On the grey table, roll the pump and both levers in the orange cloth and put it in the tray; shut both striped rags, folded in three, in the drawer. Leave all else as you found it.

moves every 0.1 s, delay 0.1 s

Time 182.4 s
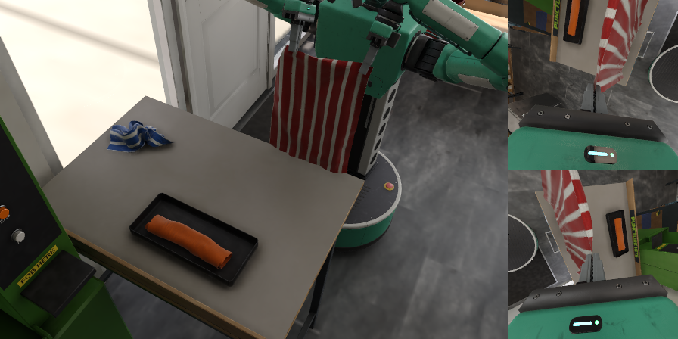C548 R527677522487586450452450427002e465655606 L572677498466586462536550579002e667660476

hold
hold
hold
hold
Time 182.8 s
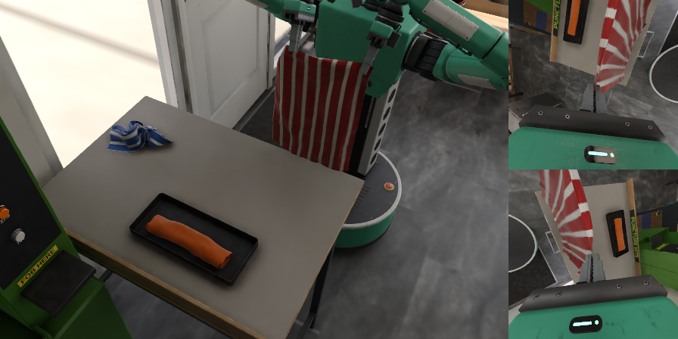C548 R528677522487586450452450427002e465655606 L572677498466586462536550579002e667660476

hold
hold
hold
hold
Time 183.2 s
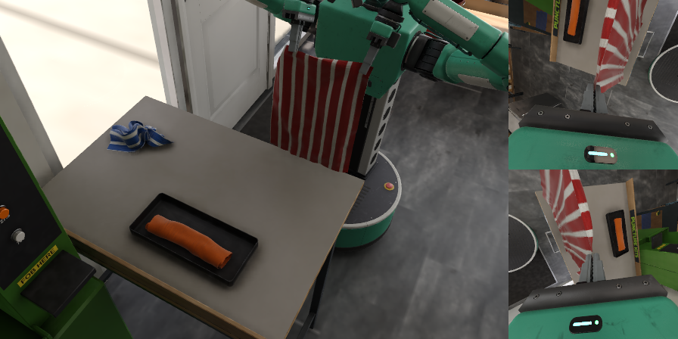C548 R528677522487586450452450427002e465655606 L572677498466586462536550579002e667660476

hold
hold
hold
hold
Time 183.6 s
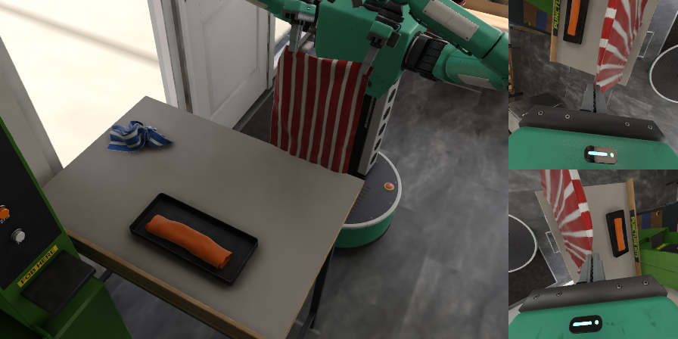C548 R528677522487586450452450427002e465655606 L572677498466586462536550579002e667660476

hold
hold
hold
hold
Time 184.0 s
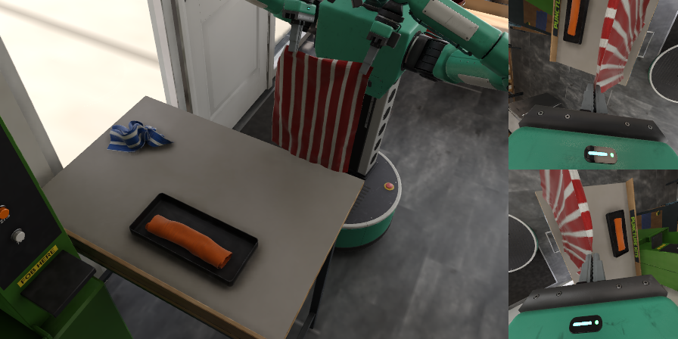C548 R528677522487586450452450427002e465655606 L572677498466586462536550579002e667660476

hold
hold
hold
hold
